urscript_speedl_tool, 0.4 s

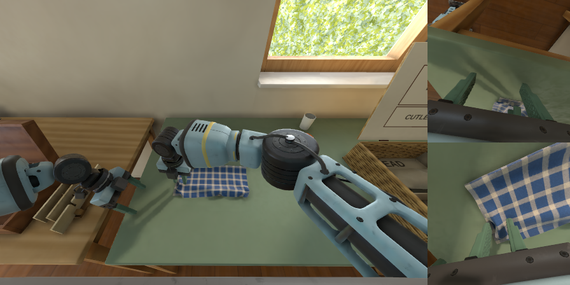R -132 500 296, 0 100 -1, 99 0 -15, 28. L -271 495 220, 48 88 0, -1 0 100, 80. Base. Head 0 45. Camera 529, 0 70 71, 100 0 0

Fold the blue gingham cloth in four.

speedl(in_tool([-0.003, 0.000, 0.031, 0.00, 0.00, 0.00]), a=5) # right
rq_move(190) # right
speedl(in_tool([0.000, 0.000, 0.000, 0.00, 0.00, 0.00]), a=5) # left
rq_move(69) # left
set_base([0.000, 0.000, 0.000])
set_head([0.00, 0.00])
